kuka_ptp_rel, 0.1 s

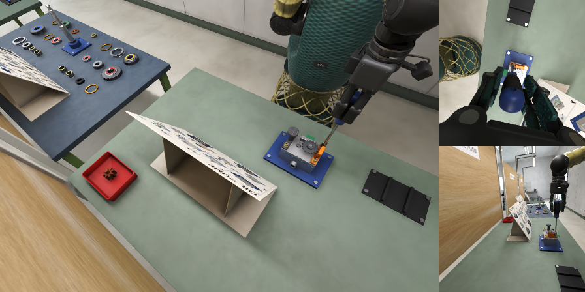R joints 158 -4 31 86 -8 -74 137, 689 86 270, 0 -1 -100, 97 -24 0, 42. Torso joints 406. Base. Camera 1121 -18 674, -44 -29 -85, -43 90 -8

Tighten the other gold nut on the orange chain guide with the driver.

PTP_REL {A1 -1.35, A2 1.62, A3 2.63, A4 -0.11, A5 -3.20, A6 -0.73, A7 -8.69}
